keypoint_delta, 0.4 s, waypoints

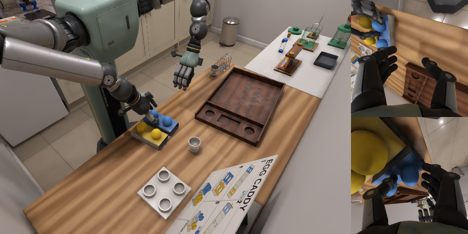R -94 640 630, 38 86 34, -41 -17 90, 54, tips 0 -36 145, 23 34 147, 0 35 147, -23 34 147. L 41 577 753, -24 88 -40, 45 47 76, 55, tips 0 37 145, 23 -35 146, 0 -35 147, -23 -35 146. Base. Camera 1579, 0 72 69, 100 0 0

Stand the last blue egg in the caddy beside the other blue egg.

R491419488502500495498499503t500499500i500500500r500500500 L500500500498498497502502503t500500500i500500500m500500500r500500500 B500500500
